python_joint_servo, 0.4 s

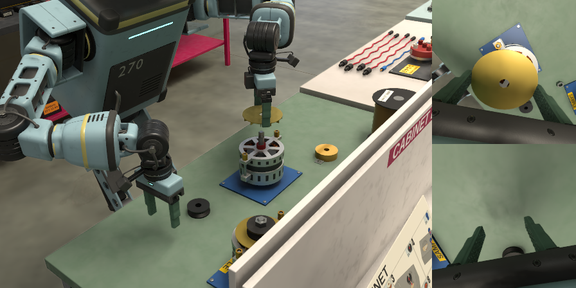R joints 94 56 -78 102 77 -86 -46, 496 -318 62, 0 0 -100, -100 -1 0, 68. L joints 120 15 -90 83 -85 92 -65, 529 33 199, -2 0 -100, 73 -69 -2, 102. Torso joints 409. Base. Camera 1195 -890 784, -58 64 -51, 76 65 -5
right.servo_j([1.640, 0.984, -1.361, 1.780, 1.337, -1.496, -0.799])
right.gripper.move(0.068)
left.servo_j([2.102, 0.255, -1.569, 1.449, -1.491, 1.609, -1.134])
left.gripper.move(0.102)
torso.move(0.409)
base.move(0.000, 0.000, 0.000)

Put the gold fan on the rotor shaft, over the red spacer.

right.servo_j([1.640, 0.986, -1.361, 1.780, 1.338, -1.495, -0.800])
left.servo_j([2.066, 0.179, -1.587, 1.349, -1.527, 1.571, -1.150])
left.gripper.move(0.093)
